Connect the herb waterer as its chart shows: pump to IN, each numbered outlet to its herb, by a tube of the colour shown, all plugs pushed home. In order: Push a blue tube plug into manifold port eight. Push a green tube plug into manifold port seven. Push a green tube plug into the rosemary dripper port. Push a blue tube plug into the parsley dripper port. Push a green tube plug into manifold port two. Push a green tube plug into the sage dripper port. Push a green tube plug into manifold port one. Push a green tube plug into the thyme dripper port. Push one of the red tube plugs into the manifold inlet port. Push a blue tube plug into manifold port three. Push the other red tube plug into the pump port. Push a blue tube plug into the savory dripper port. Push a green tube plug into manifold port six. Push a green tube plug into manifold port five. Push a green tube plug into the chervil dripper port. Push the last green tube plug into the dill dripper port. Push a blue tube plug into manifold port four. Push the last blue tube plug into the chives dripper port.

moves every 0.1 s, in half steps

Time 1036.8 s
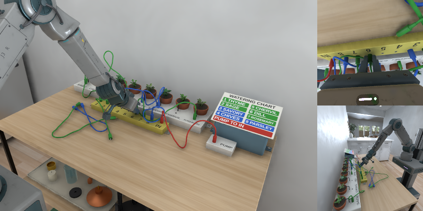C531 R486651482537575554418500557012e425534420

R500498500
hold
hold
R500498500500500500510
hold
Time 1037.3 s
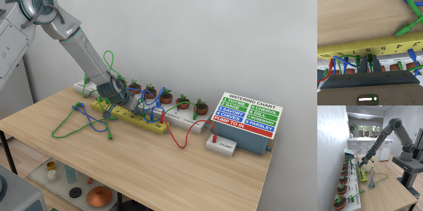C531 R487651482537577553418500557023e426533419

hold
hold
R496490493
R488474482
R477454469499498502500
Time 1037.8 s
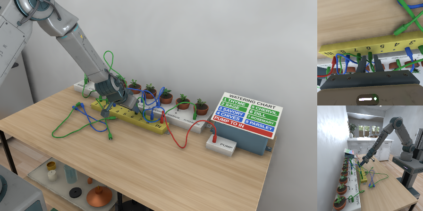C531 R485647479536577553418500557022e425530417

R466440456495494503500
R466446458493488504505
R473470476490482506500
R482490489488480507500
R484496492486478507500
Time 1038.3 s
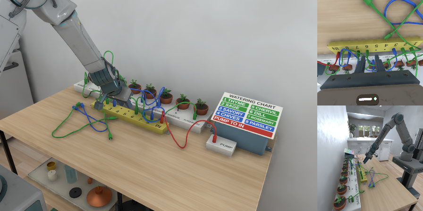C531 R477638472525583550411500545027e431519400

R484494492488478505500
R486494492486476505504
R483496494482470506500
R481496493480462507500e596548432
R475498493476456506504e576552456
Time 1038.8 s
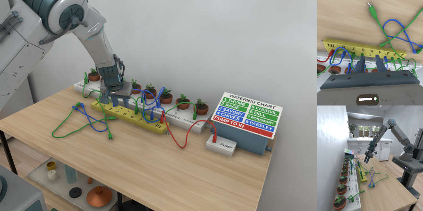C531 R472637470508591541402501518035e456525380

R469500494470450505500
R469502492467444502503
R471504490468440498500
R473506493469440494500
R479506494470442490500
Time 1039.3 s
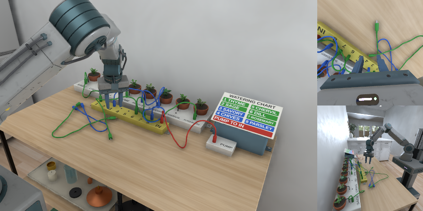C531 R465637468496599512407500465038e466537381

R480508497471442486504
R484508498472440482500e491518551
R485510500474440481500
R489512503479440478500
R488512505481440477503
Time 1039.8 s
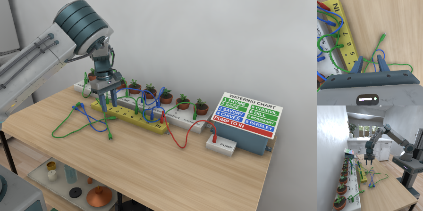C531 R461640468514599490441500419045e462541395

R490512508484440475500
R493514511488440474500e475500531
R494514515493438473500e479498524
R494514517494438474500e478494521
R493516521499438473500e479492517
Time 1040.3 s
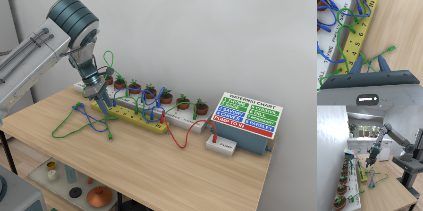C531 R459644471541591498496500400045e456540403

R492518523501438473500e482492514
R492518523505440474500e487494509
R492516523506446477500
R494512517506458483500
R495506511504472491500
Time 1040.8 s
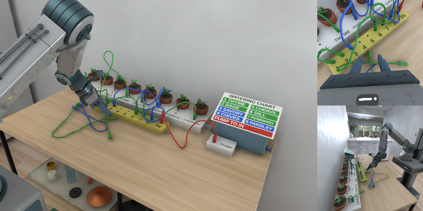C531 R457648477553581525543500410045e452539405

R497502503
R499500502501498498500
hold
hold
hold
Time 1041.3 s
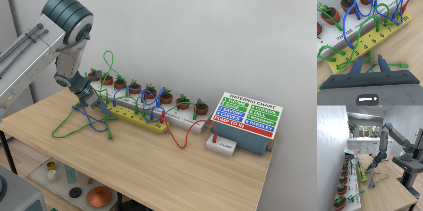C531 R457648477554580527546500411045e452538405

R507514504502498499488
R514528508503498495477
R518540509503498495500
R516542508503498495500e516538517
R511538505
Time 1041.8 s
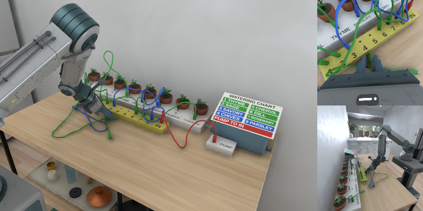C531 R460657479556577530547500412022e454545409

R505530503
R501514502
hold
R502502501
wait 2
R502502501500500500477
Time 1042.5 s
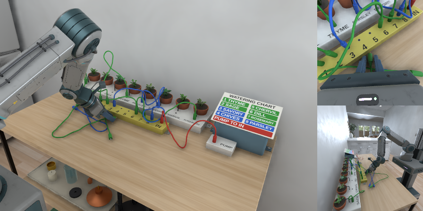C531 R461660480556577530547500412022e455548411

hold
hold
hold
hold
hold
R500482500499504504500
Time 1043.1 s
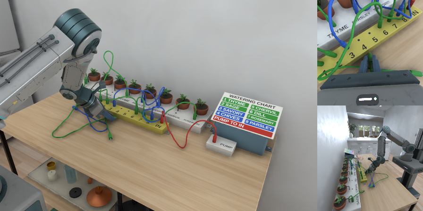C531 R461660479556577530547500412012e455548411

R500460500498510506500
R502438492497526512500
R501432488494542517500e491464479
R498446483492552523500e500482485
R499468479495556526500e506498491
